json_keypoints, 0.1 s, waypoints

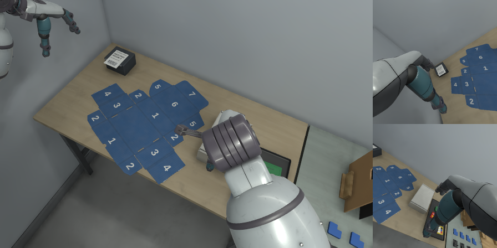R 639 -268 392, 2 0 -100, 100 0 2, 119, tips 21 -14 152, 30 130 154, 6 130 154. L 740 383 397, 1 0 -100, -100 0 -1, 119, tips 21 14 152, 30 -130 154, 6 -130 154. Base. Camera 285 -285 987, 52 19 -84, 45 -89 8
{"right": {"points": [637.1, -268.0, 512.0, 569.6, -268.4, 390.9, 708.6, -268.2, 393.2], "thumb": [21.3, -13.6, 151.9], "index": [30.0, 129.7, 153.6], "middle": [5.7, 130.4, 154.5]}, "left": {"points": [738.7, 383.0, 516.8, 671.0, 382.9, 395.8, 810.0, 382.4, 397.8], "thumb": [21.4, 13.5, 151.9], "index": [29.9, -129.6, 153.6], "middle": [5.8, -130.1, 154.5]}, "base": [0.0, 0.0, 0.000]}

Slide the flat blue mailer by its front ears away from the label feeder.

{"right": {"points": [636.5, -271.9, 512.4, 569.1, -271.8, 391.2, 708.1, -271.6, 393.6], "thumb": [21.2, -13.5, 151.9], "index": [30.0, 129.5, 153.6], "middle": [5.7, 130.2, 154.5]}, "left": {"points": [738.1, 378.9, 519.2, 670.5, 379.4, 398.1, 809.5, 378.9, 400.3]}, "base": [0.0, -38.6, 0.002]}
